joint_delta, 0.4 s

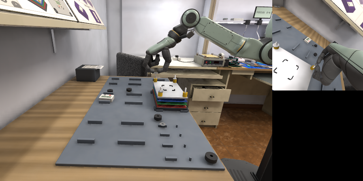R joints 2 3 112 5 -79 -7, 587 13 103, 0 0 -100, 100 9 0, 2, tips 22 41 129, 25 70 131, 8 54 76, -13 51 68. Torso joints 709. Base. Camera 569 716 281, 14 -92 -36, -99 -16 3

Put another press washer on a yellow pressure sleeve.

R500499499500500500498t500504498i500495497m500500500r500500501
